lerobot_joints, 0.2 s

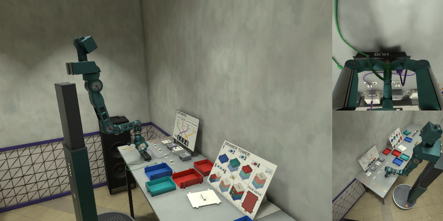R joints -1 5 85 -30 -107 -45, 404 -51 48, 21 -3 -98, 69 71 13, 9, tips 0 -16 137, 14 8 138, -6 3 133. Torso joints 821. Base. Camera -498 -1641 825, 58 78 -23, 79 -61 -6
{"j1.pos": -1.1, "j2.pos": 4.7, "j3.pos": 85.1, "j4.pos": -29.9, "j5.pos": -106.6, "j6.pos": -45.2, "grip.pos": 6, "thumb_x.pos": 0.0, "thumb_y.pos": -15.6, "thumb_z.pos": 137.3, "index_x.pos": 14.1, "index_y.pos": 8.2, "index_z.pos": 137.8, "middle_x.pos": -5.9, "middle_y.pos": 3.4, "middle_z.pos": 132.9, "t1.pos": 821.2, "forward.pos": 0.0, "left.pos": 0.0, "turn_left.pos": 0.0}

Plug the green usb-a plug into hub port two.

{"j1.pos": 2.1, "j2.pos": 12.1, "j3.pos": 75.2, "j4.pos": -27.6, "j5.pos": -109.1, "j6.pos": -51.2, "grip.pos": 0, "thumb_x.pos": 0.0, "thumb_y.pos": -9.6, "thumb_z.pos": 134.3, "index_x.pos": 6.1, "index_y.pos": 3.2, "index_z.pos": 132.8, "middle_x.pos": -5.9, "middle_y.pos": 3.4, "middle_z.pos": 133.9, "t1.pos": 821.2, "forward.pos": -0.1, "left.pos": 0.0, "turn_left.pos": 0.0}
